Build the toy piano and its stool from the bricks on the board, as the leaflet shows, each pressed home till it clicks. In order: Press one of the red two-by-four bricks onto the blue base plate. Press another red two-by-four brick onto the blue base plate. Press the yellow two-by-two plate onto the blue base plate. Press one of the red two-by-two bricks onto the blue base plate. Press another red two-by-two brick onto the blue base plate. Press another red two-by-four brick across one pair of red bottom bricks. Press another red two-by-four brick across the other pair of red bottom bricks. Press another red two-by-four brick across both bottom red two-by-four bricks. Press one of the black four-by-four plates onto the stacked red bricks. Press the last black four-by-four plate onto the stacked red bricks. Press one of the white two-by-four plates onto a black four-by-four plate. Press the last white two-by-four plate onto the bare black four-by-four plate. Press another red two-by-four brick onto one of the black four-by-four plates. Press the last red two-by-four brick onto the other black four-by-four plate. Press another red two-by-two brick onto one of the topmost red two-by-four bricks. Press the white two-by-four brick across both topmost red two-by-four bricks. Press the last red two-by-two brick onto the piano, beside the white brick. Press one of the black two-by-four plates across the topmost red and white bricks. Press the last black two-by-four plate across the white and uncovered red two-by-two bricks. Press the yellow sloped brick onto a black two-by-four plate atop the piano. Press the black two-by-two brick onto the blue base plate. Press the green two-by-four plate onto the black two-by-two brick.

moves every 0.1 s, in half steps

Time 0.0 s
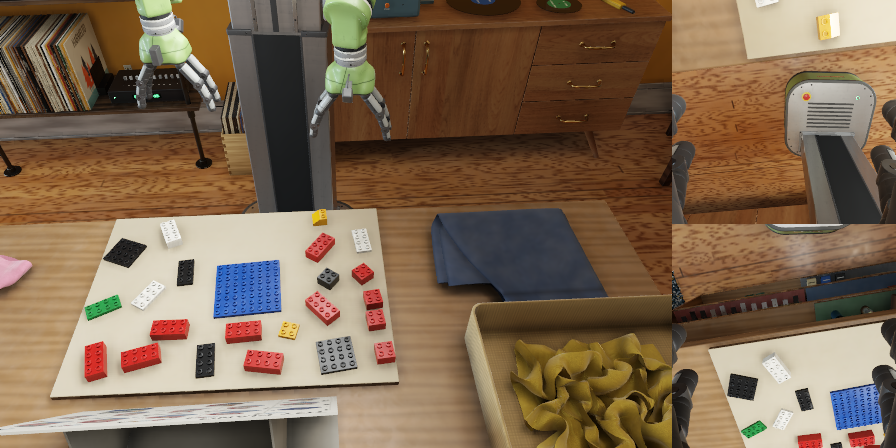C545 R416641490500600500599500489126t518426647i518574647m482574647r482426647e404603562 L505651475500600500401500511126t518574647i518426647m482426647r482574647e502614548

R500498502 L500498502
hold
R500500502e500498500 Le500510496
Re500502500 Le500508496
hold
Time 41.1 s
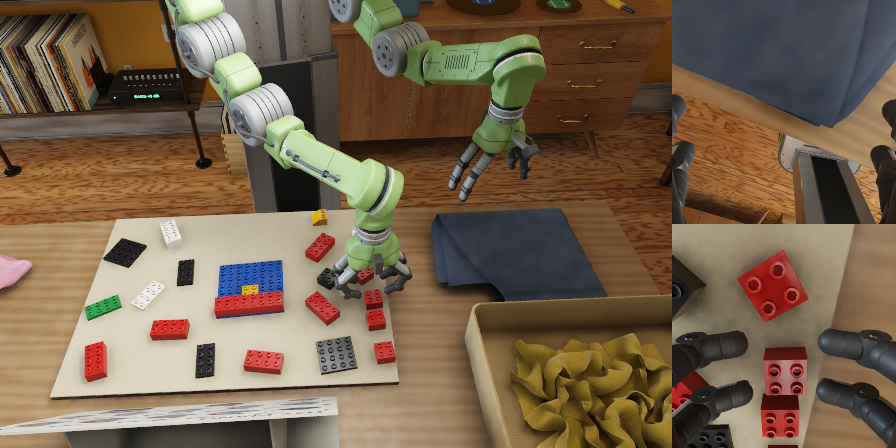C545 R512697408500600500599500517041t518471631i518528631m482529631r482471630e462636466 L573669454500600500410500457126t518574647i518426647m482426647r482574647e532629515

R498512502
hold
hold
R498498500
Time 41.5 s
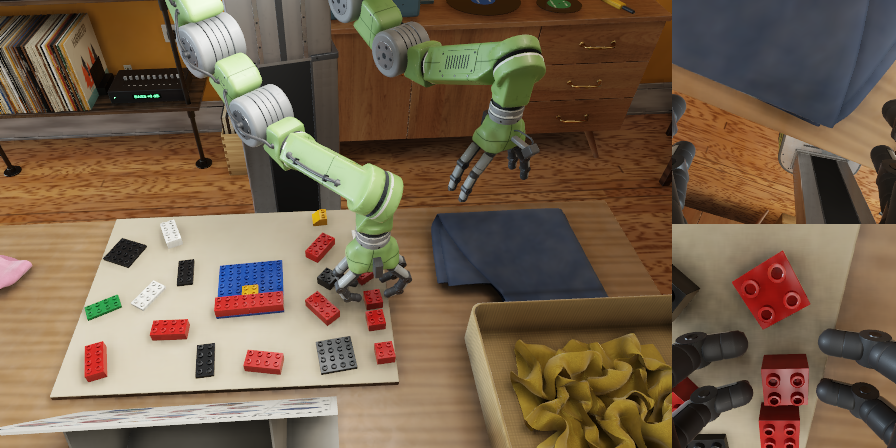C545 R512699408500600500599500517041t518471631i518528631m482529631r482471630e461636466 L573669454500600500410500457126t518574647i518426647m482426647r482574647e532629515

hold
Rt500503500i500497500m500497500r500502500
Rt500509500i500492500m500491500r500508500
Rt500511500i500489500m500488500r500512500
Rt500503498i500495498m500495498r500505498
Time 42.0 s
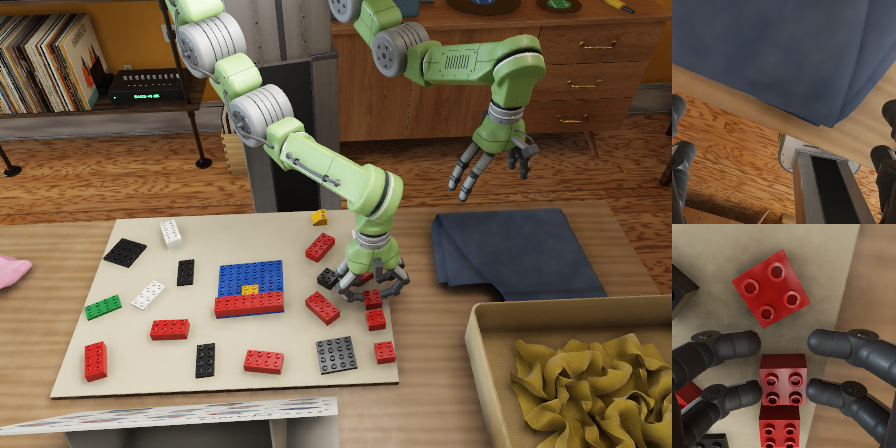C545 R512699408500600500599500517024t518480631i518520631m482521631r482478631e461636466 L573669454500600500410500457126t518574647i518426647m482426647r482574647e532629515

Rt500496500i500499500m500499500r500501500
Rt500499500i500497500
Rt500502501r500499501
Rt500505500
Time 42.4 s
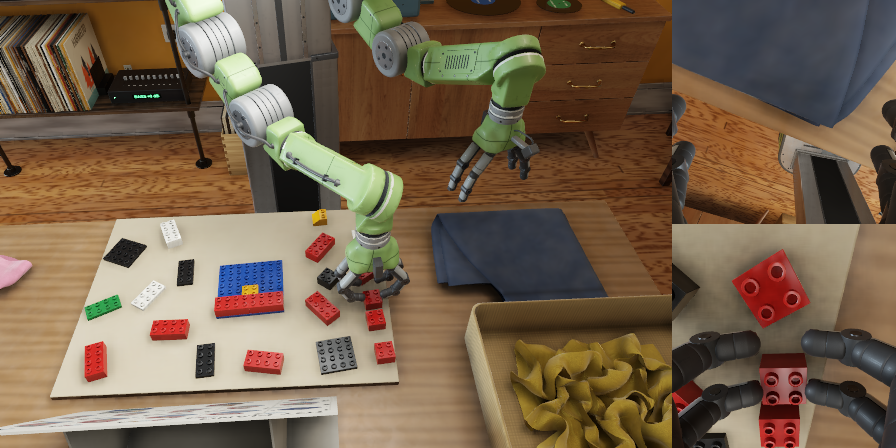C545 R512699408500600500599500517022t518479631i518518630m482521631r482478630e461636466 L573669454500600500410500457126t518574647i518426647m482426647r482574647e532629515

Rt500502498i500496498m500495498r500504498
Rt500502499i500496498m500494498r500506498
Rt500502499i500496498m500494498r500506498
Rm500494498r500506499
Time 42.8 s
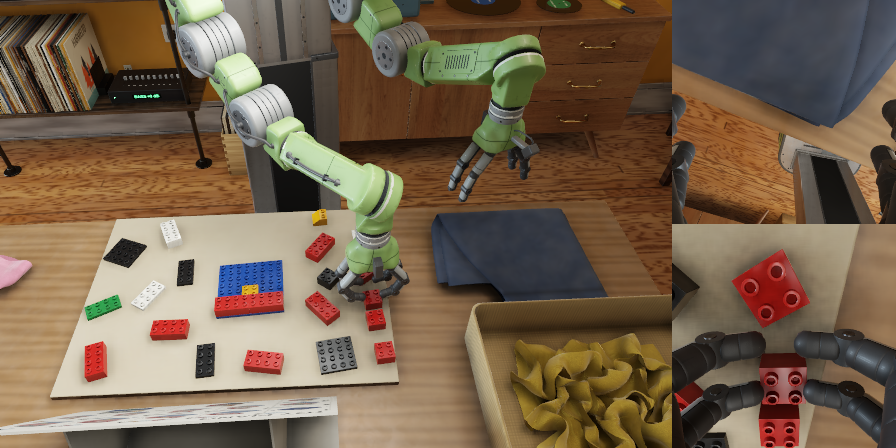C545 R512699408500600500599500517015t518483629i518513628m482520630r482479630e462636466 L573669454500600500410500457126t518574647i518426647m482426647r482574647e532629515

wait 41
R498496502
R496490502
R494480503r500506498
R486470501i500499499m500493497r500507497
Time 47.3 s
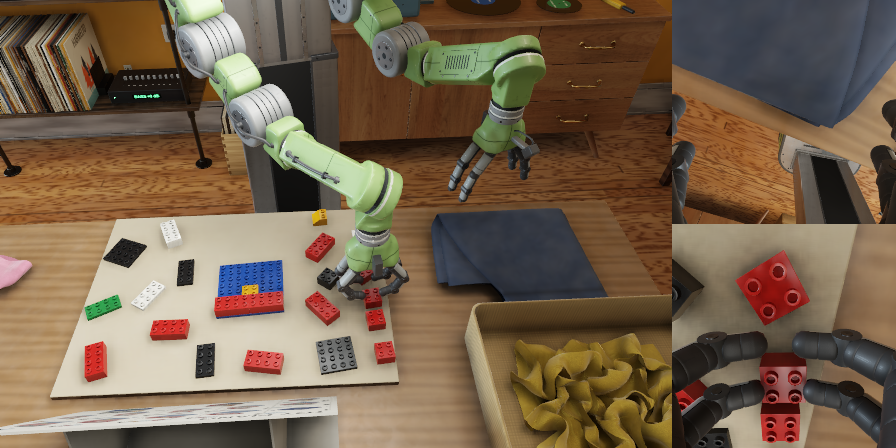C545 R512697408500600500599500517014t518483629i518513628m482520630r482479631e461636466 L573669454500600500410500457126t518574647i518426647m482426647r482574647e532629515

R464460504t500501499i500498499m500492497r500508497
R438456504t500502499i500497499m500491496r500509496
R408460507500502500500t500502499i500497499r500510496
R386466507502504502500t500502499i500497499m500490495r500510495
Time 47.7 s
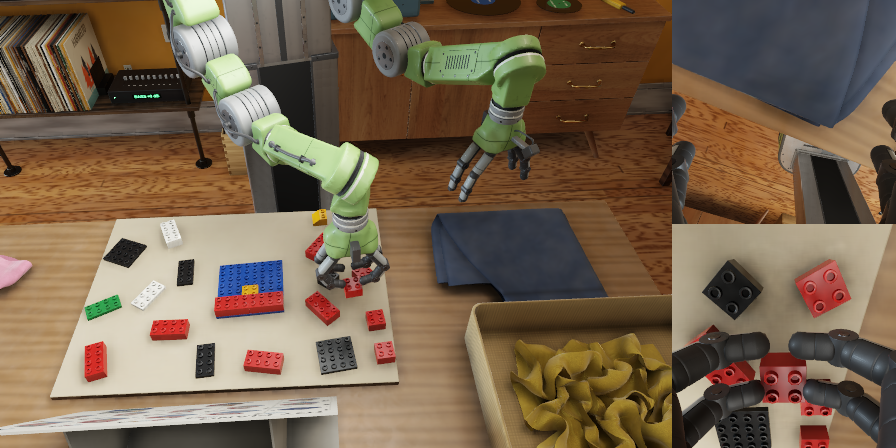C545 R500688408501600499599500516010t518485628i518510627m482520630r482479631e454639470 L573669454499600500410499457126t518574647i518426647m482426647r482574647e532629515

R374476508502504502500i500499500m500491496r500509496
R372486509502504502500t500499500i500501500m500492496
R372494509500504502500t500497503i500508504m500497500r500505500
R372498509500504502500m500496500r500506500
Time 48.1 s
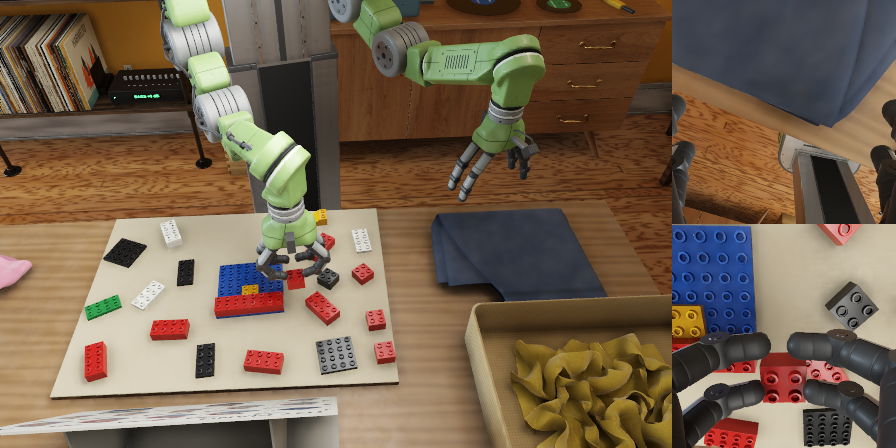C545 R474684410501600499599499513011t518484629i518511628m482520631r482479631e440642477 L573669454499600500410500457126t518574647i518426647m482426647r482574647e532629515

R372502509502504502500m500495500
R376506508r500507498
R394514508500502504500m500494498
R416520506500502504500m500493498r500507497
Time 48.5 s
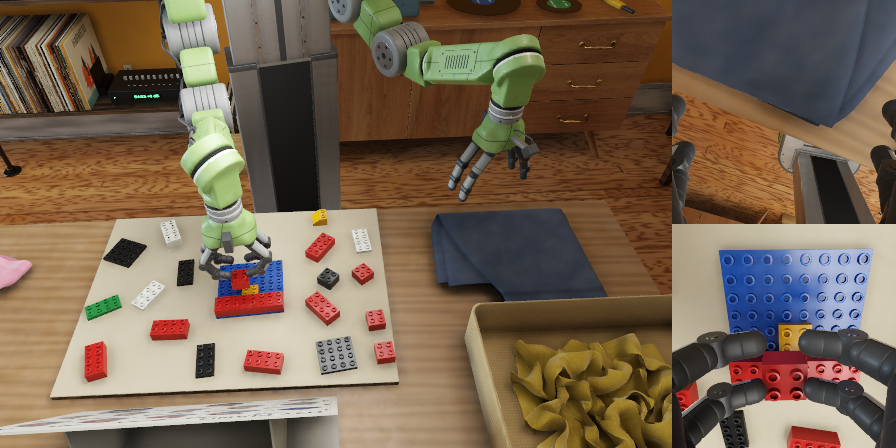C545 R449686412501600499599499511018t518483631i518517631m482521632r482480632e431644484 L573669454500600500410500457126t518574647i518426647m482426647r482574647e532629515

R440518506500502502500m500492497r500508497
R462510504r500508496
Rm500491496r500509496
R494502503m500490495
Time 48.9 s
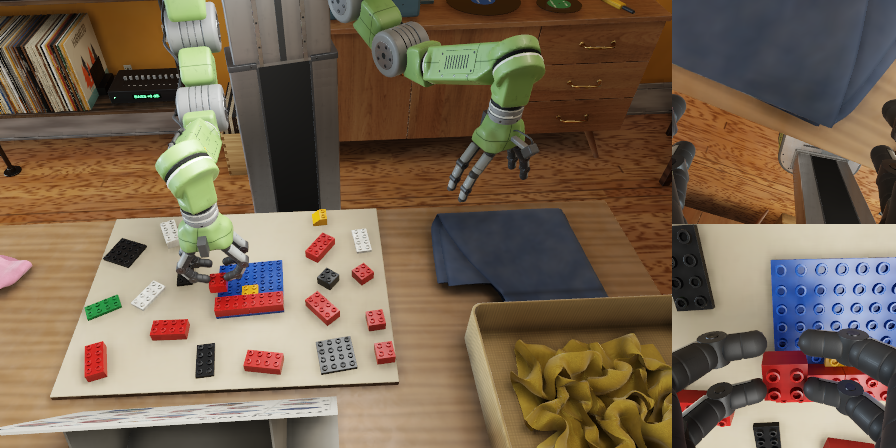C545 R440688412501600500599500510018t518483631i518517631m482521633r482480632e429645486 L573669454500600500410500457126t518574647i518426647m482426647r482574647e532629515

R498500502r500510495
Rm500489494
Rr500511494
Rm500488494
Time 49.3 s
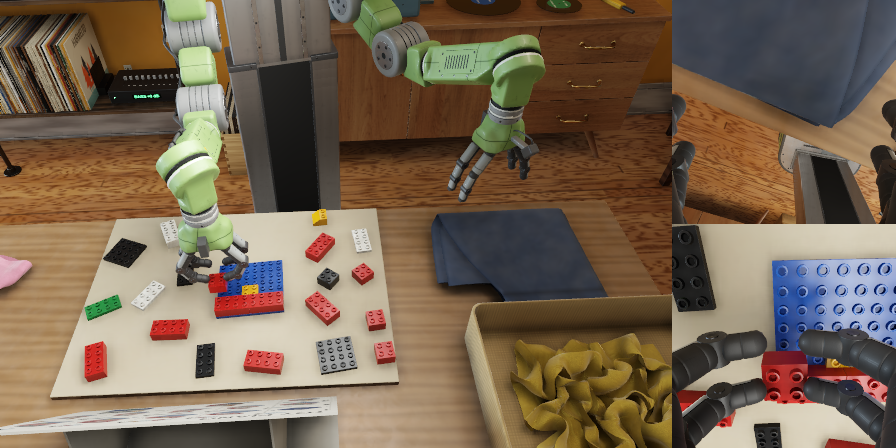C545 R440688412500600500599500510018t518483631i518517631m482520632r482480632e429645486 L573669454500600500410500457126t518574647i518426647m482426647r482574647e532629515

Rm500487493r500512493
R502498502
Rm500486492r500513493
Rr500514493
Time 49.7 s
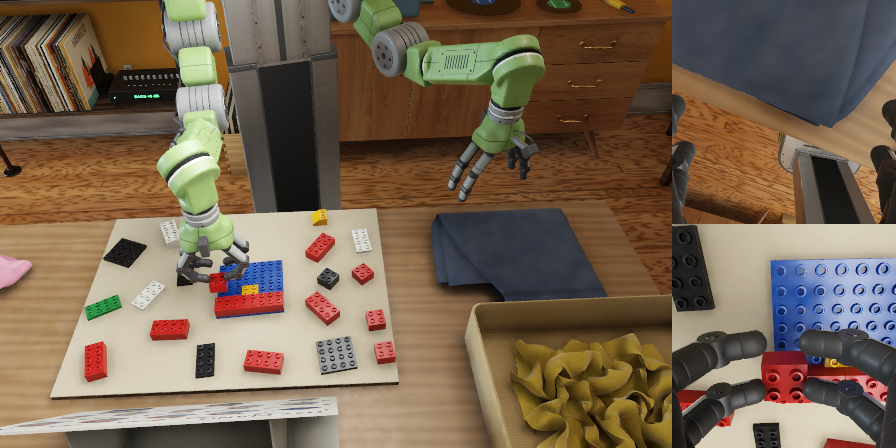C545 R440688412500600500599500510018t518483631i518517631m482520632r482480632e429645486 L573669454500600500410500457126t518574647i518426647m482426647r482574647e532629515

Rm500485491r500514492
Rr500515492
R502504502m500484491r500515491
R506510503502502500500m500484491r500516491
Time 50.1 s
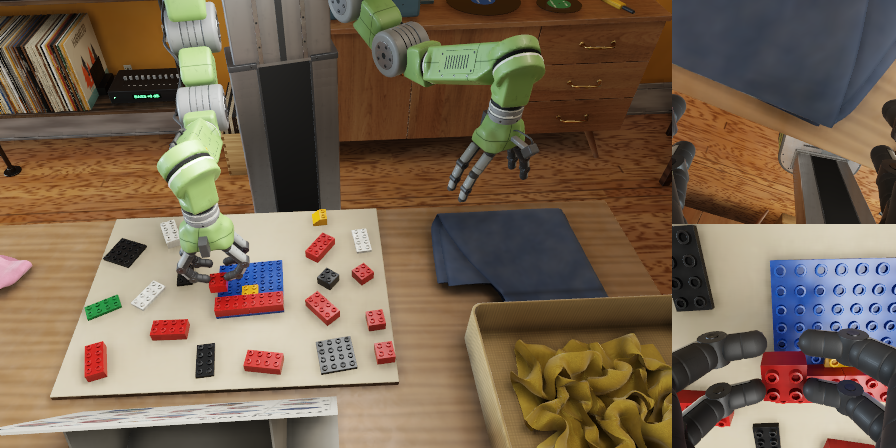C545 R440689412500600500599500510018t518483631i518517631m482520632r482479632e429645486 L573669454500600500410500457126t518574647i518426647m482426647r482574647e532629515

R509516505m500484490
R504520504m500483490r500517490
R502522502r500518490
R500518498m500482489r500518489
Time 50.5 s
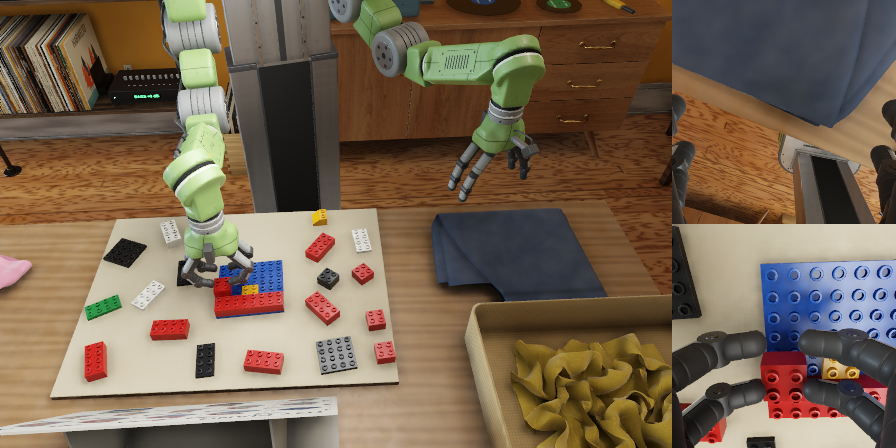C545 R442693413500600501600500510018t518483631i518517631m482520632r482479632e429647486 L573669454500600500410500457126t518574647i518426647m482426647r482574647e532629515

R500514496r500519489
R500512498m500481489
R500512502r500520488
R498518504500500500500m500480488
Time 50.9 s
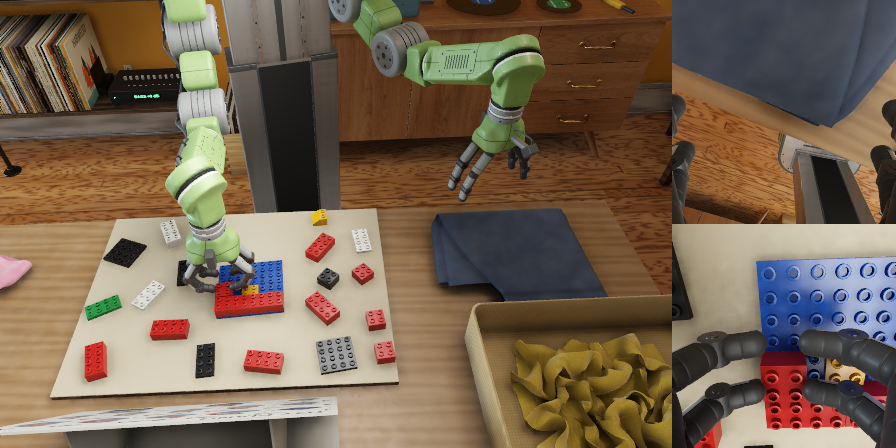C545 R442696412500600500600500510018t518483631i518517631m482520631r482479632e429648486 L573669454500600500410500457126t518574647i518426647m482426647r482574647e532629515

R498526504504500500500r500521487
R498530504506500499500m500479488r500522488
R497530506
R497528506498500500500m500478490r500524490
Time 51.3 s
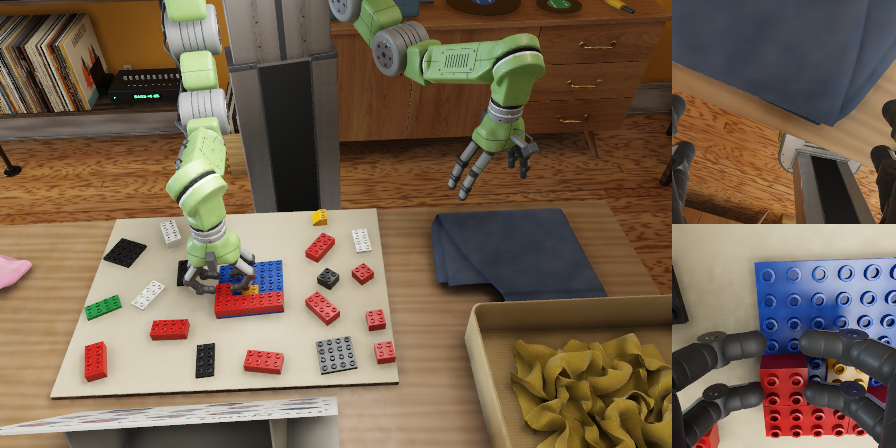C545 R442697412500600500600500510018t518483631i518517631m482521629r482479629e429648486 L573669454500600500410500457126t518574647i518426647m482426647r482574647e532629515

R497528508498500500500m500477490r500524490
Rm500476491r500525490
Rm500475491
Rr500526491
Rm500474491r500527491
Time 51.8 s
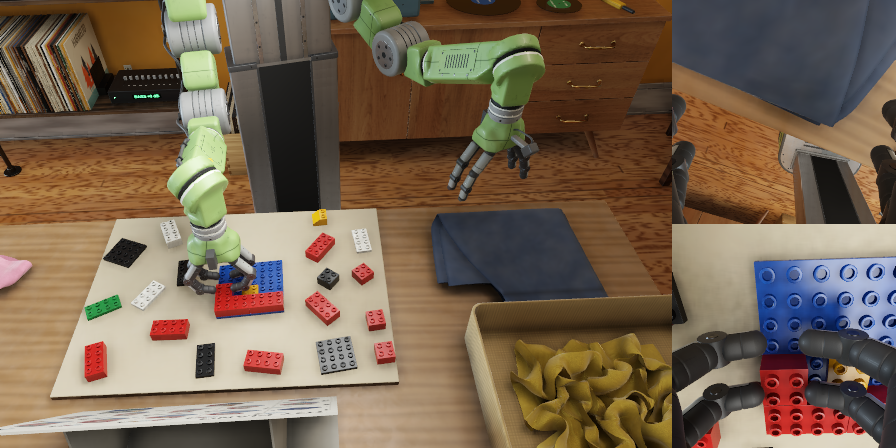C545 R442697412501600496600500510018t518483631i518517631m482521629r482479629e429649488 L573669454500600500410500457126t518574647i518426647m482426647r482574647e532629515

R499518506t500492500i500508500m500482494r500520493
R498504502508500501500t500488501i500512500m500487495r500515495
R498500502510500501500m500488495r500513494
R498500502t500495500m500490495r500511494
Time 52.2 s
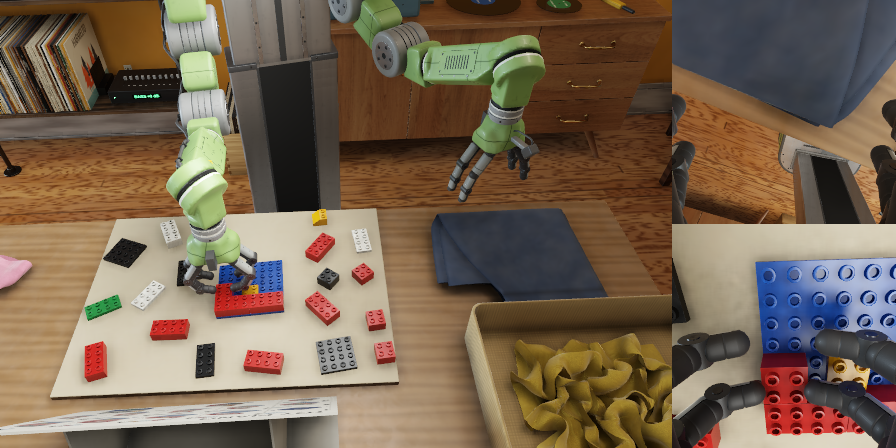C545 R442697412500600500600500510040t518472632i518527631m482521630r482479630e429648487 L573669454500600500410500457126t518574647i518426647m482426647r482574647e532629515

R498500502m500492495r500509495
R498498502m500493495r500508495
R498496502m500494496r500506496
R500490500m500495497r500504497
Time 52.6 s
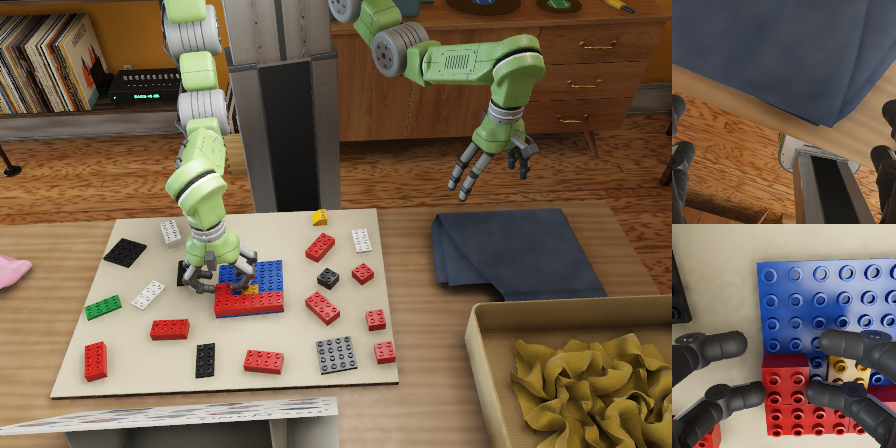C545 R441696412500600501600500510042t518471631i518529631m482522629r482480629e429648486 L573669454500600500410500457126t518574647i518426647m482426647r482574647e532629515

R504482500m500497497r500502497
R512474499m500498498r500501498
R530472495m500499498r500499499
R557476488m500505502r500495502
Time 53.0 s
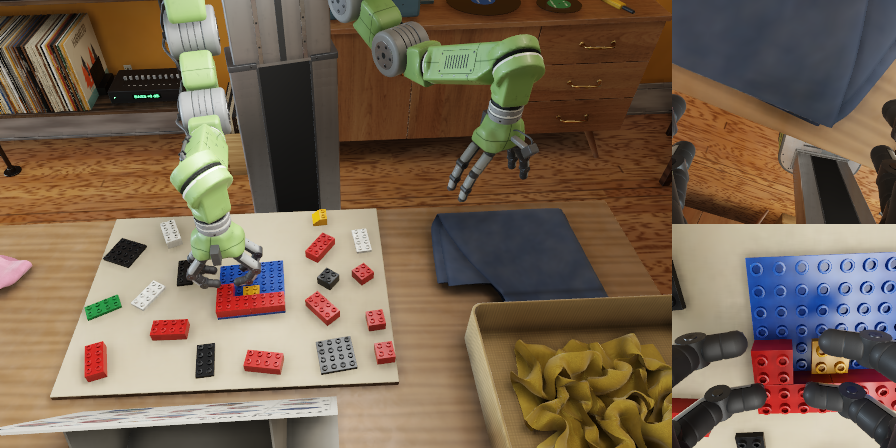C545 R446691411500600501600500510042t518471631i518529631m482520627r482480627e430646484 L573669454500600500410500457126t518574647i518426647m482426647r482574647e532629515

R583482484500498500500m500508503r500492503
R603488480r500493503
R614492477498498498500m500505502r500495502
R616496474498496498500
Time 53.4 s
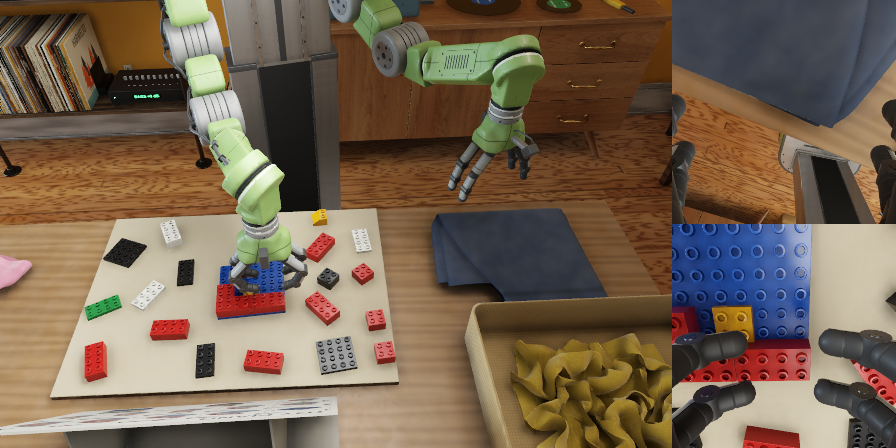C545 R469689406499600501599501511042t518471631i518529631m482528631r482472631e438644476 L573669454500600500410500457126t518574647i518426647m482426647r482574647e532629515

R616498476m500501500
R616498476500496498500
R616500476
R616500474498498498500
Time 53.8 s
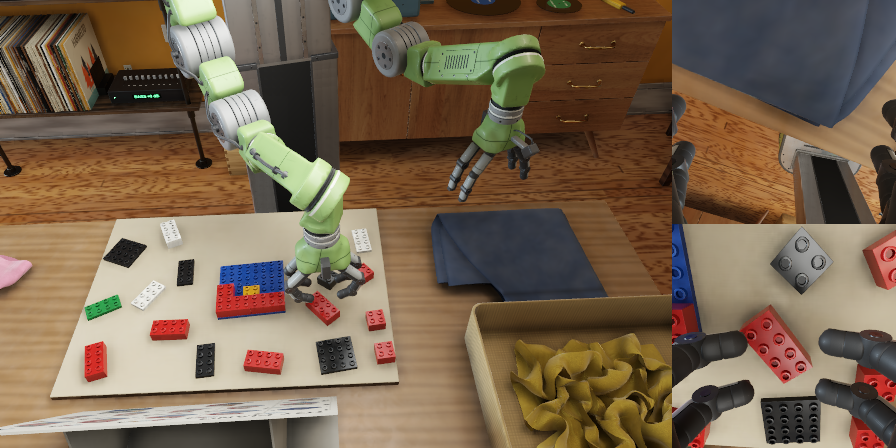C545 R494690400499600502599501514042t518471631i518529631m482528630r482472631e451638465 L573669454500600500410500457126t518574647i518426647m482426647r482574647e532629515

R606500477
R589498481498498496500
R563498488498498496500
R539498492
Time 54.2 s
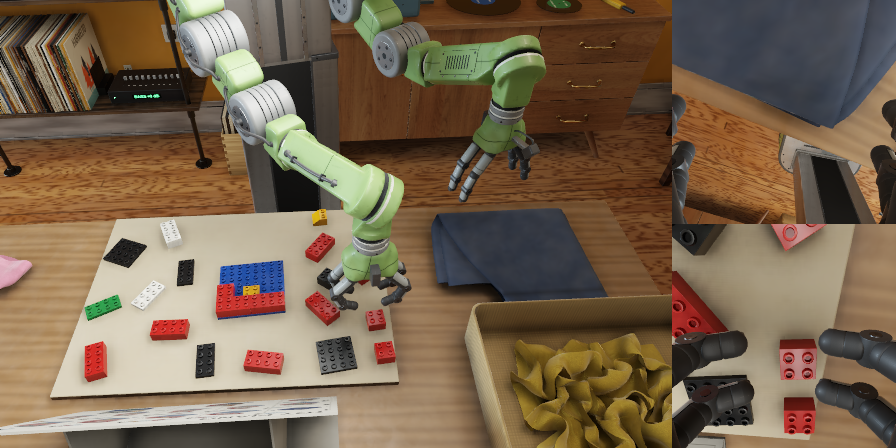C545 R511690397499600501599501515042t518471631i518529631m482528630r482472631e464629458 L574669454500600500410500457126t518574647i518426647m482426647r482574647e532629515

R520498496
R506498499
hold
hold
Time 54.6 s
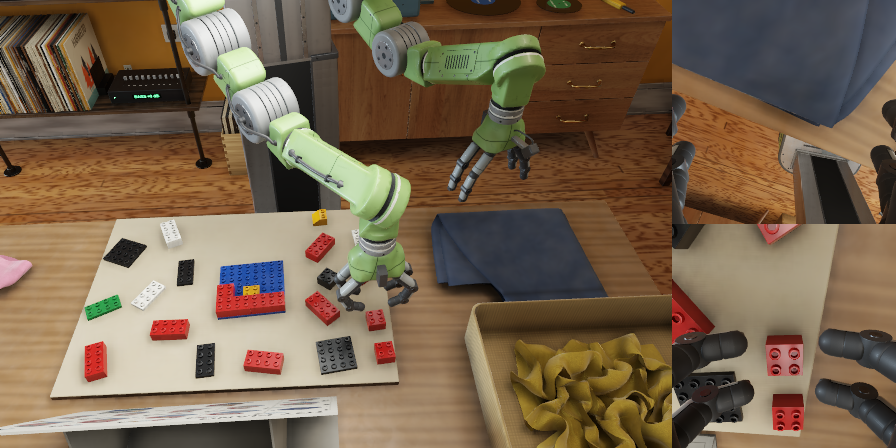C545 R513690396500600500599500515042t518471631i518529631m482528630r482472631e465627457 L573669454500600500410500457126t518574647i518426647m482426647r482574647e532629515

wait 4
R496498500
hold
hold
hold
R498516502
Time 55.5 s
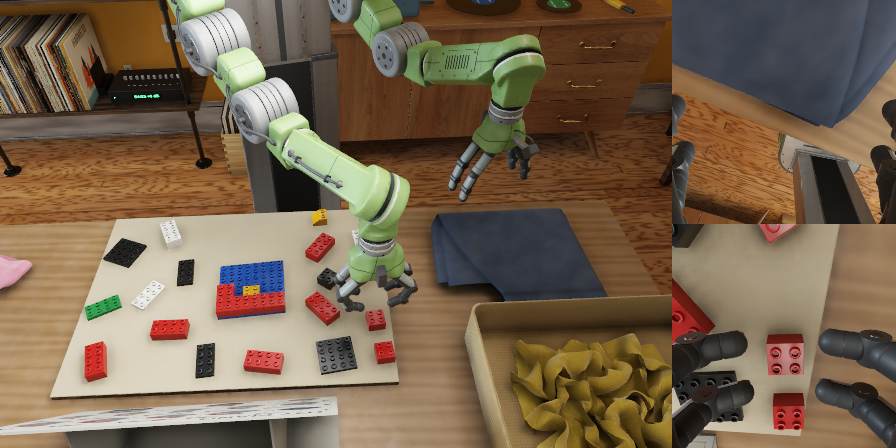C545 R513690396500600500599500515042t518471631i518529631m482528630r482472631e465628457 L573669454500600500410500457126t518574647i518426647m482426647r482574647e532629515

R498532502
R498536502
R498528500
R496522502
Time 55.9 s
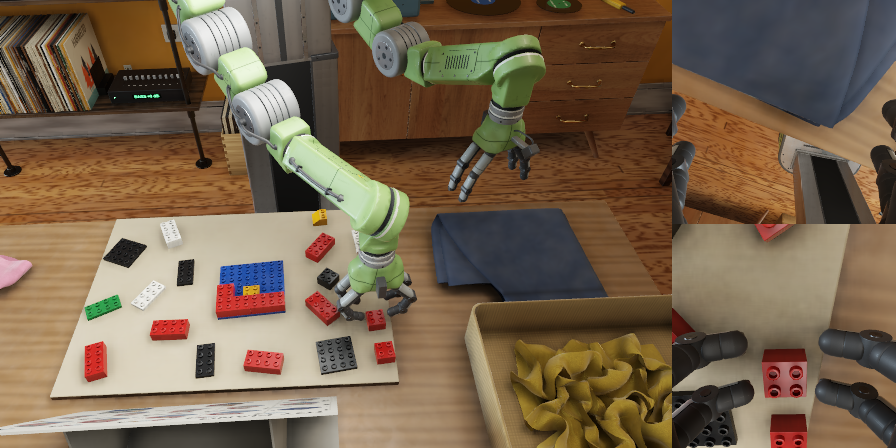C545 R513698396499600501599500515042t518471631i518529631m482528630r482472631e466628456 L573669454500600500410500457126t518574647i518426647m482426647r482574647e532629515

R498512502
R498504500
hold
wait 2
Rt500507500i500494500m500495500r500506500
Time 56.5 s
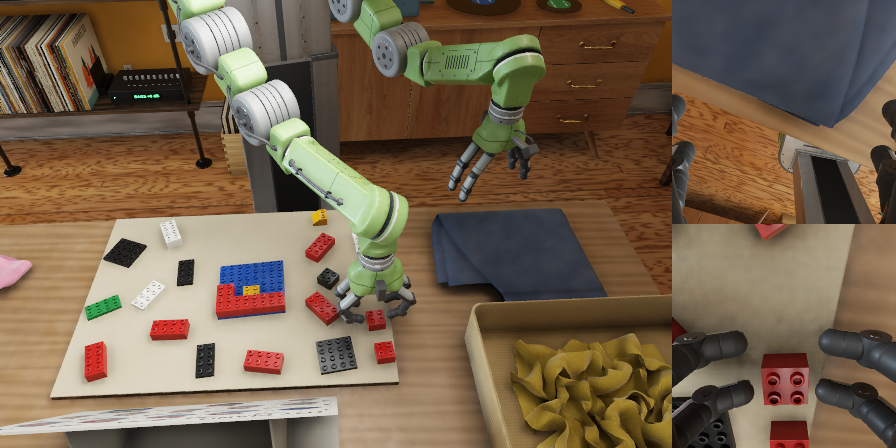C545 R513699396500600500599500515042t518471631i518529631m482528630r482472631e466628456 L573669454500600500410500457126t518574647i518426647m482426647r482574647e532629515

Rt500512500i500489500m500489500r500511500
Rt500502499i500497499m500497499r500504499
Rt500505497i500490496m500490496r500510496
Rt500499500i500497500m500501500r500500499
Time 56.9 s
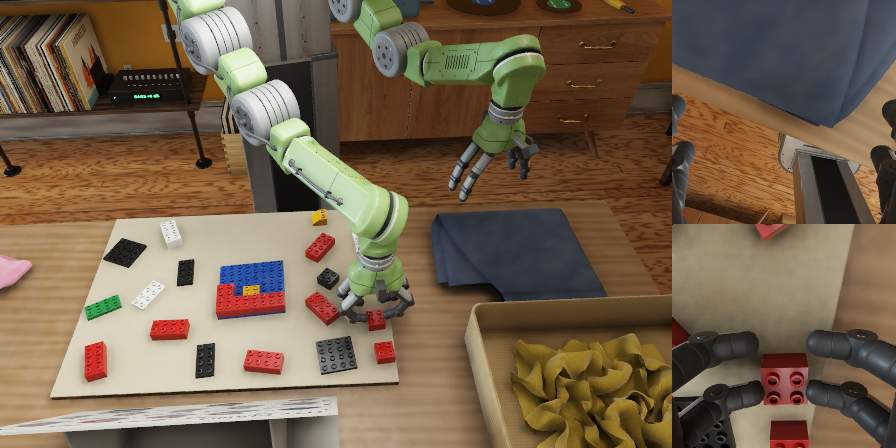C545 R513699396500600500599500515024t518479629i518519629m482521629r482479629e466628456 L573669454500600500410500457126t518574647i518426647m482426647r482574647e532629515

Rt500501501i500496501r500499501
Rt500502501r500499501
Rt500502500i500500501m500500501r500500501
Rt500502498i500496498m500494498r500506498
hold
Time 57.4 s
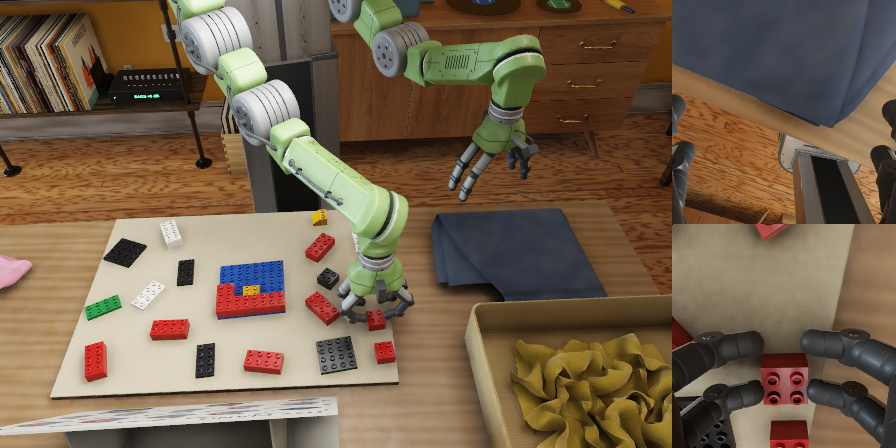C545 R513699396500600500599500515021t518481630i518518630m482522630r482479630e466628456 L573669454500600500410500457126t518574647i518426647m482426647r482574647e532629515

Rt500502499i500495498m500494498r500506498
hold
hold
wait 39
R498498502
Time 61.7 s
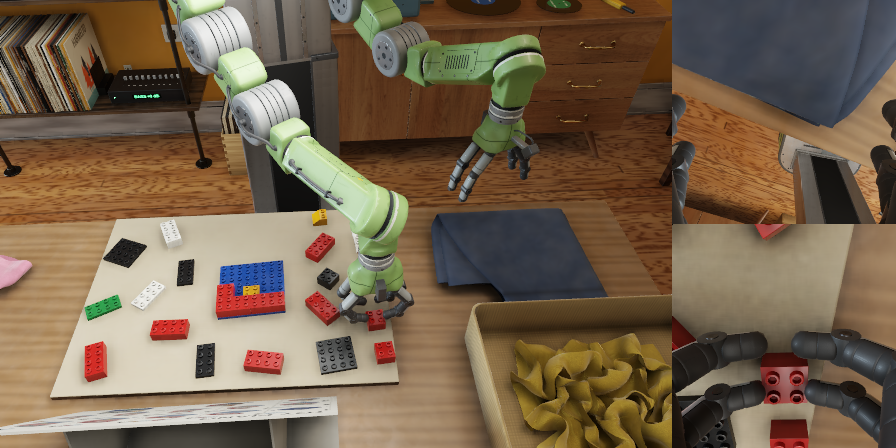C545 R513699396500600500599500515013t518483629i518512628m482521630r482479630e466628456 L573669454500600500410500457126t518574647i518426647m482426647r482574647e532629515

R498494502
R496486502
R494474503m500494498r500506498
R481466508t500501499i500499499m500493497r500507497
